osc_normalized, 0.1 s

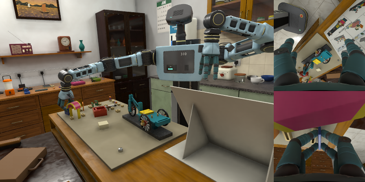R 494 -635 54, -7 -25 -97, 97 -25 0, 0, tips 19 -7 130, 19 9 130, -19 8 131, -19 -8 130. L 415 207 281, 3 -8 -100, 95 30 0, 112, tips 19 66 131, 19 -66 131, -19 -66 131, -19 66 131. Base. Camera 1230 300 404, -85 -47 -23, -47 88 -6

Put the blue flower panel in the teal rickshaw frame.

[-0.001, 0.005, 0.068, 0.001, 0.001, 0.007, 1.00, 0.000, 0.000, 0.000, 0.000, 0.000, 0.000, 0.000, 0.000, 0.000, 0.000, 0.000, 0.000, 0.000, 0.000, 0.000, 0.000, 0.000, 0.000, -1.00, 0.000, 0.000, 0.000, 0.000, 0.000, 0.000, 0.000, 0.000, 0.000, 0.000, 0.000, 0.000, 0.000, 0.000, 0.000]
